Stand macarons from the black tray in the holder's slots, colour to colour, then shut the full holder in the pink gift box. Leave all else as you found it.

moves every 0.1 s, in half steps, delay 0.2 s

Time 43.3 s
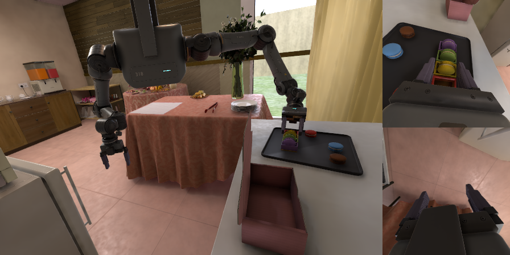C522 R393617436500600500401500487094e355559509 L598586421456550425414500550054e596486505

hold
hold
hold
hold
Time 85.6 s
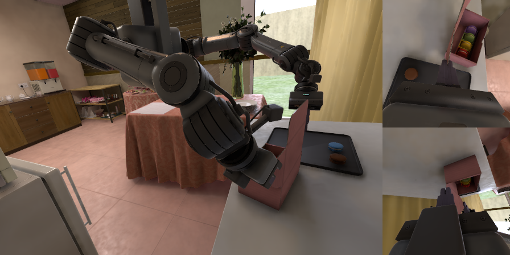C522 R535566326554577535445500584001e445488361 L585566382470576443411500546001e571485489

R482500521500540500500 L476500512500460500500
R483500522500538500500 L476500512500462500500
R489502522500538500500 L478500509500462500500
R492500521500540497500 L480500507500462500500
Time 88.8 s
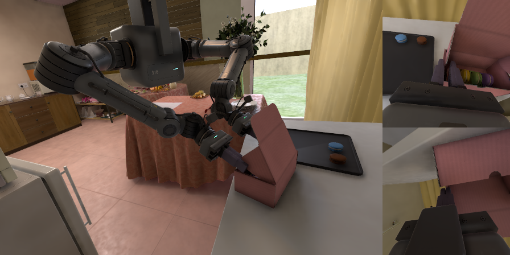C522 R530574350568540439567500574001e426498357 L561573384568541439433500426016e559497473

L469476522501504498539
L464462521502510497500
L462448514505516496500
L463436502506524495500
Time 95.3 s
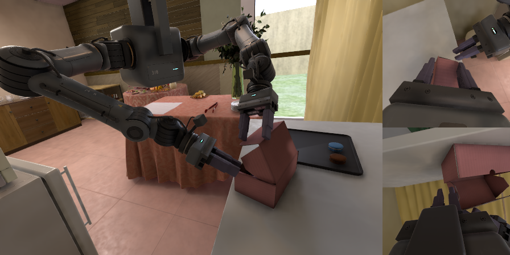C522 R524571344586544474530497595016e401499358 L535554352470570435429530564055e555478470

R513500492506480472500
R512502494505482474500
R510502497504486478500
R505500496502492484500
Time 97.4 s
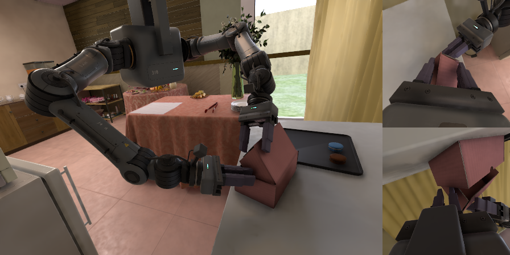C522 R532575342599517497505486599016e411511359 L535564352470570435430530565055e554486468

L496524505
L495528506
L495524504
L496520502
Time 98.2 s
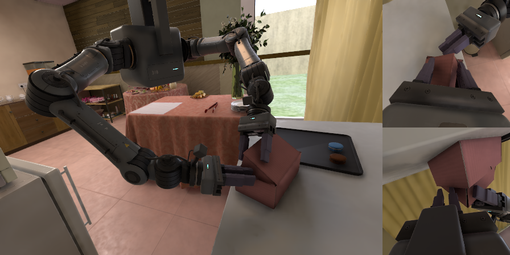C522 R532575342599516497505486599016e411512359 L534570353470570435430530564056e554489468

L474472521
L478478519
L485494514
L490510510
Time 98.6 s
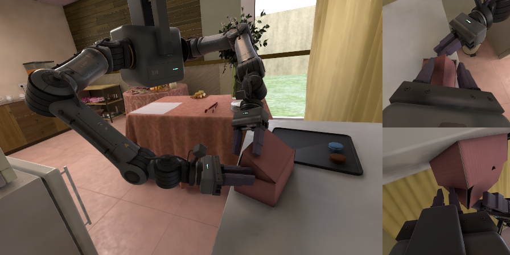C522 R532575342599516498505486599016e410512359 L529565357470570435430530565055e557483471

L492524507
L494534505
L498536503
L499536502
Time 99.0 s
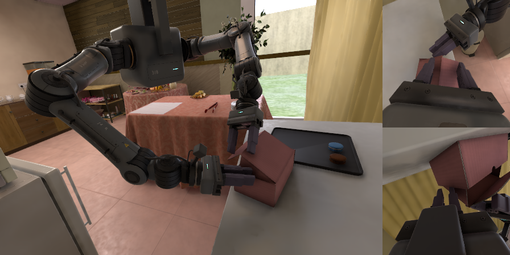C522 R532575342599517498505486599016e410512359 L528569359470570435430530565055e558485471

L499532502
L499528502
L500520500
L500514500
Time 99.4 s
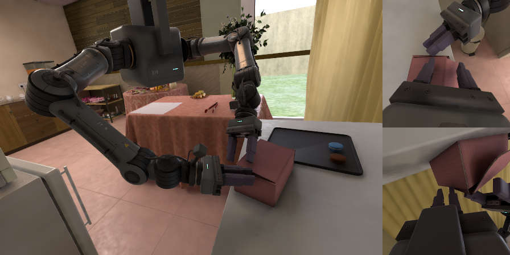C522 R532575342599516498505486599016e410512359 L527577359470570435430530565055e557490470

hold
hold
L499502502
L499496502
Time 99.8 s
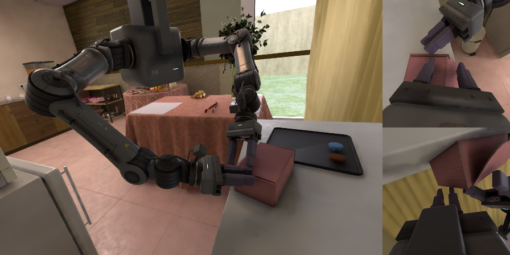C522 R532575342599517498505486599016e411512359 L527577359470569435430530564055e557491470

L499480502
L499462502
L499450502
L499444502
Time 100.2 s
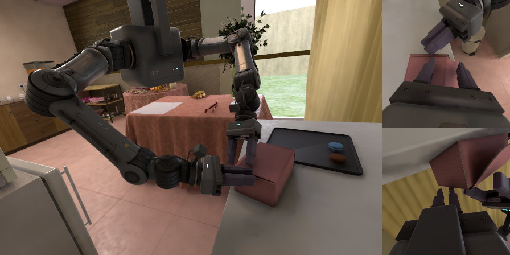C522 R532575342599516497505486599016e410512359 L527573359470570435430530565055e557488471

L497442500
L498448503
L499462502
L497476500
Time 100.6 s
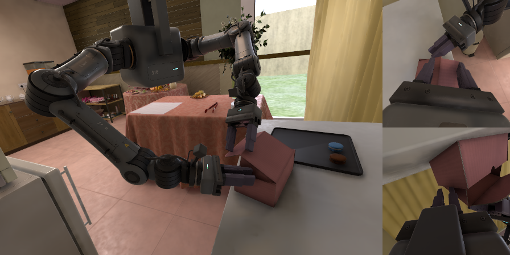C522 R532575342599517497505486599016e410512359 L527561360470570435430530565055e559480473

L497488500
hold
L500500500
hold
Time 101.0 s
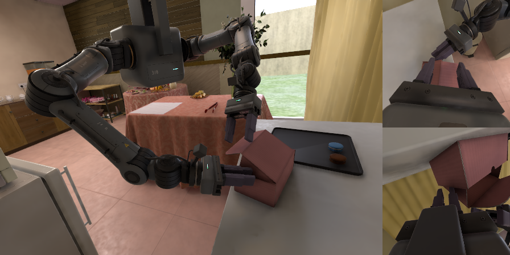C522 R532575342599517497505486599016e410512359 L527558360470570435430530565055e559477474

L499502502500500500465e497494498
L495504504495500496500
L491506506490500493500
L486512512484500485500
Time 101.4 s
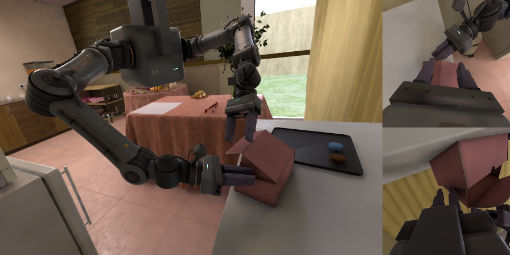C522 R532575342599517497505486599016e411512359 L526558360471569433430533564055e559477474

L480516517479502482500
L476516519476502479500
L476516519474500478500
L474516518473500480500e511526508
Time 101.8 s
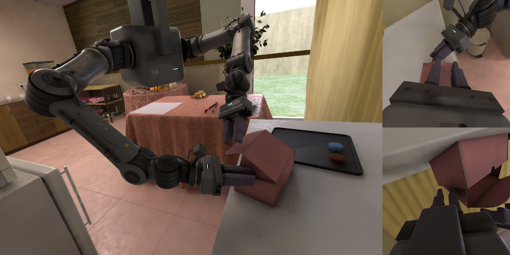C522 R532575342599517497505486599016e411512359 L522561363479562425436550559020e561477476

L474516518474502478500e514540511
L480516517476502479500e513548510
Re507494498 L486514512478500483500e512552511
L499516502486500489500e505540504
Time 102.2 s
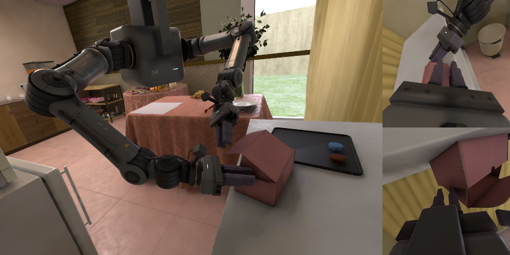C522 R532575342599516497505486599016e410512359 L517564367487549414446570547020e563485477

L509516492492500494500e498526496
L511514488
L510512490497500498500
L510512493491500488500
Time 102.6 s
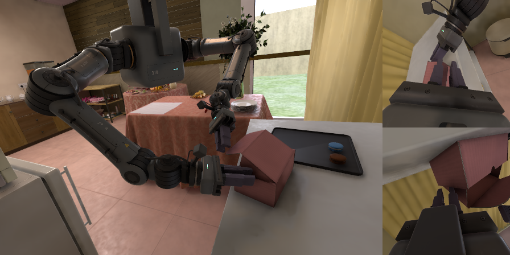C522 R532575342599517497505486599016e411511359 L518568366490542410451576542020e563492478

L509514492483500480500
L510512490479500474500
L514510488479500474500
L519504484480500477500
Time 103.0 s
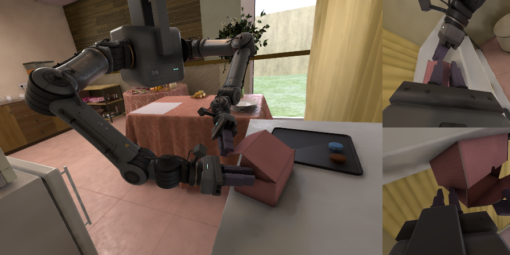C522 R532575342599516497505486599016e411511359 L520570364496532405464588531020e561496475

L519504484483500482500
L520502483488500486500
L520502483491500488500
L519500484
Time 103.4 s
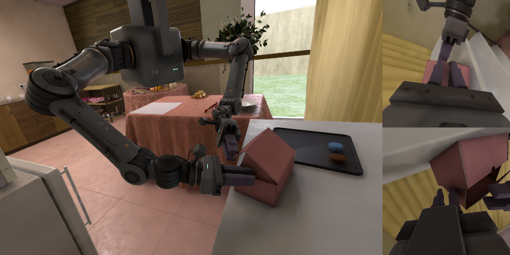C522 R532575342599516497505486599016e411511359 L524571361498522402475595521021e557500472

L517500488
L514500491502498504500
L510500493504498505500
hold
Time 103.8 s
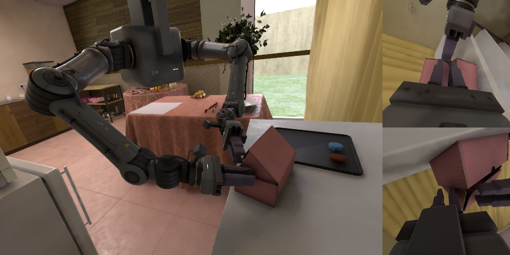C522 R532575342599516497505486599016e411511359 L528571358499520402476595520020e557502472

L501500498502500501500
hold
hold
R500504500 L500500500510500510500
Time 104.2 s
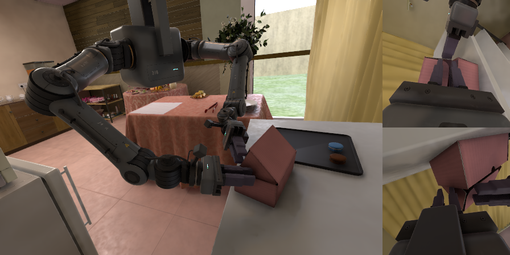C522 R532575342599516497505486599016e411511359 L528571357499521402475595521020e557501472

L497498500519498522500
L499496502524496525500
L496498502525496526500e518482519
L496498502525496526500e519494522
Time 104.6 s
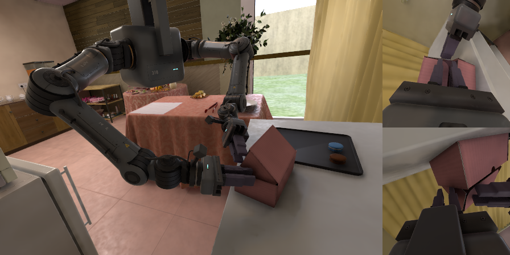C522 R532575342599516497505486599016e411511359 L528571357497532405463588531020e560498474

R499504502 L495502504525498526500
L494506505526498525500
L495508504525498524500
L495512504522498521500
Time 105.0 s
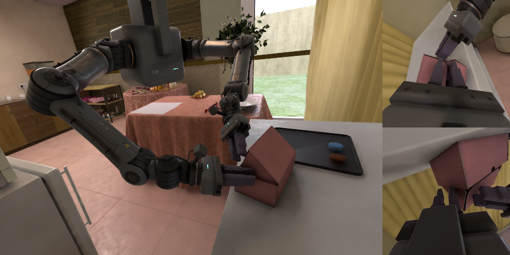C522 R532575342599516497505486599016e412511359 L527571358490551414444569547020e562496477

L495516504521498518500
L495518504518498516500
L496518502513498512500
L497516500511498508500
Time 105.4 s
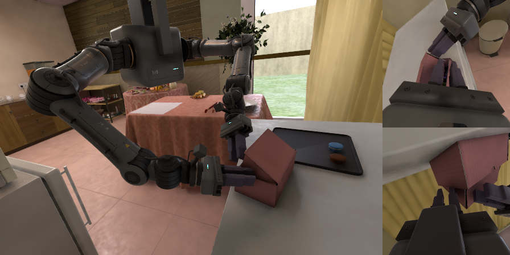C522 R532575342599516497505486599016e412511359 L526574359484561422435553555020e562496476

L499510502509498504500
L495504504
L492502507
L488500509
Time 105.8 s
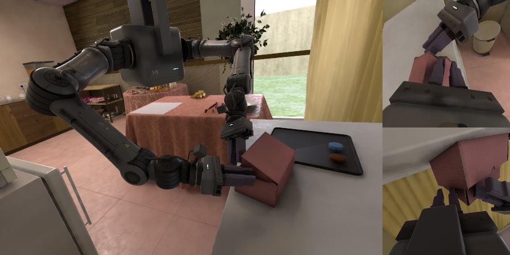C522 R532575342599516497505486599016e412511359 L525576360483564425433548557020e561496475

L487502510
L487502510
L488500509
L494500505
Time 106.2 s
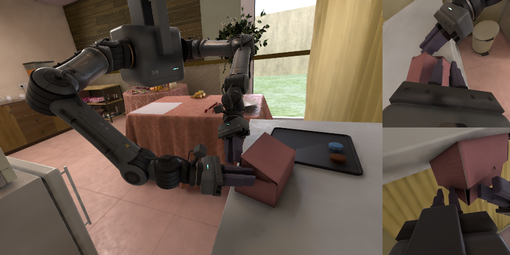C522 R532575342599516497505486599016e412511359 L522576362483564425433548557020e561496475

hold
hold
L498486503504500505500
L496472505507500508520
L500458503505500506500
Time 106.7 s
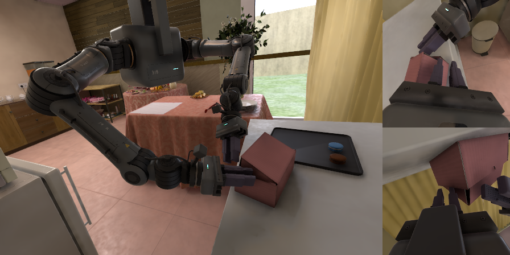C522 R532575342599516497505486599016e412511359 L522576362483564425433548557020e562495476

L504452501
L515456494
L522466487
L529484482
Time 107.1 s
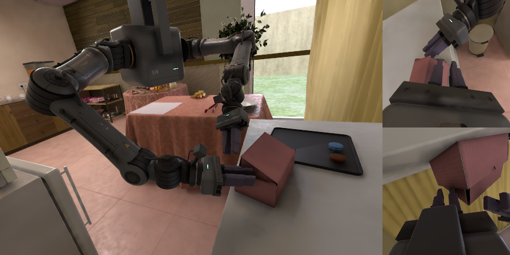C522 R532575342599516497505486599016e412511359 L523566363480566427431543558028e563489477

L529504482
L520520487
L509528494
L500532500
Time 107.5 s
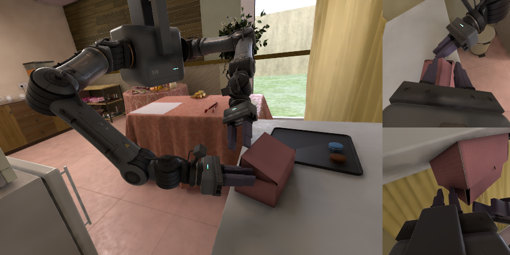C522 R532575342599516497505486599016e412511359 L529564359480566427431543558040e562490476

L495534504
L492534507
L495532506
L496530505
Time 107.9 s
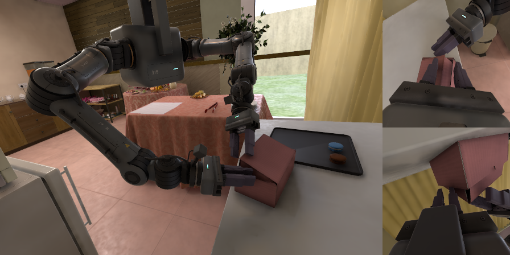C522 R532575342599516497505486599016e412511359 L528572359480566427431544558040e561494475

L498526503
L498520503
L499516502
hold
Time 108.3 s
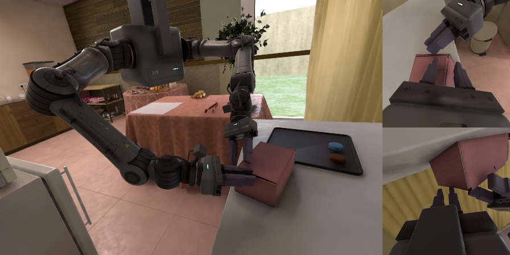C522 R532575342599516497505486599016e412511359 L528578359480566427431544558040e561498475

hold
hold
R494496501 L499492502
R488488499 L498480503
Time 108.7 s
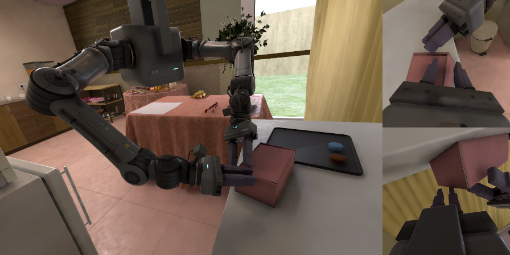C522 R532575342599516497505486599016e412511359 L528579359480566427431544558040e561498475

R479470492 L495462506
R468452489 L493448512
R454440491 L492434524
R444436498500500500540 L490428537500500500540
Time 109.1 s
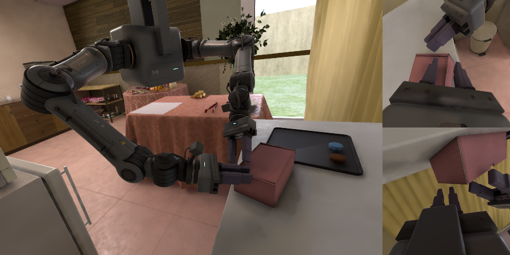C522 R527569341599517497505486599016e405506358 L527571361480566427431544558040e563493477

R441442508500500500540 L491430548
R446450515500500500540 L490440553
R461464516500500500540 L492458544
R476476512501500498540 L494476531
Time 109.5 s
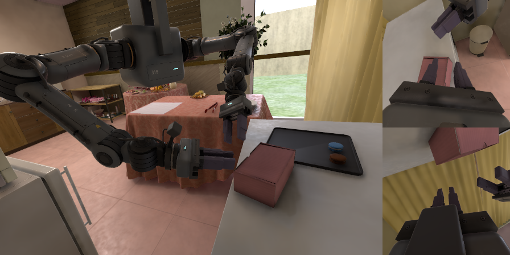C522 R515557342598517497506486599031e389498361 L525556371480565427431544558054e569483485

R489488504501498498534 L498488513
R497496500500498500500
hold
hold
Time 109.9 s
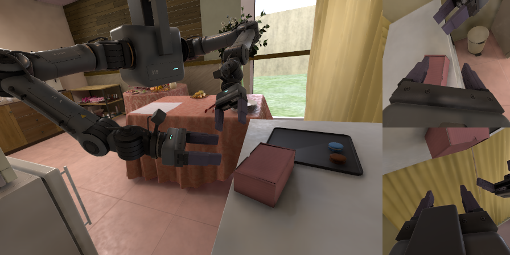C522 R512553344599517497505486599080e384497363 L524552375480566427431544558080e571480489

hold
hold
hold
hold
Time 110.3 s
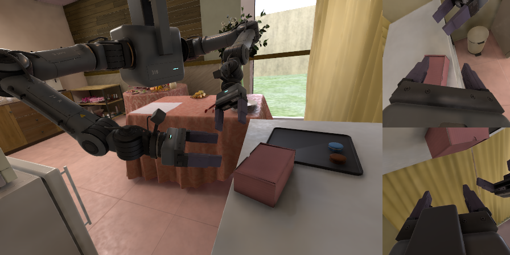C522 R511553343599517497505486599080e384497363 L524552375480566427431544558080e571480488

hold
hold
hold
hold
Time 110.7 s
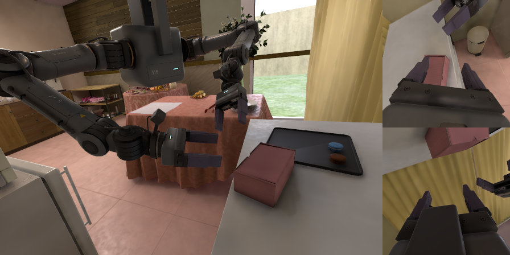C522 R511553343599517497505486599080e384497363 L524553375480566427431544558080e571480488

done
